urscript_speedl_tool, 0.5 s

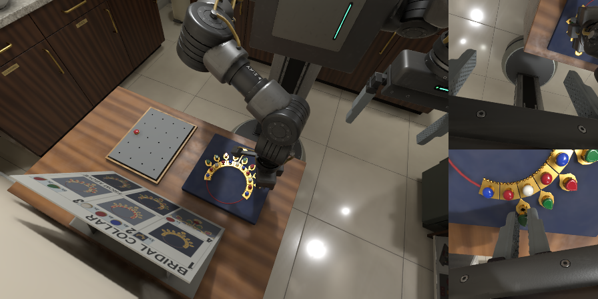R 127 622 265, 0 100 0, 10 0 100, 12. L 294 297 234, 0 100 0, -93 0 37, 110. Base. Camera 679, 2 85 52, 100 -3 0

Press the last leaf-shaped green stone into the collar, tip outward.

speedl(in_tool([0.002, 0.002, 0.037, 0.00, 0.00, 0.00]), a=5) # right
rq_move(254) # right
speedl(in_tool([0.000, 0.000, 0.000, 0.00, 0.00, 0.00]), a=5) # left
rq_move(0) # left
set_base([0.000, 0.000, 0.000])
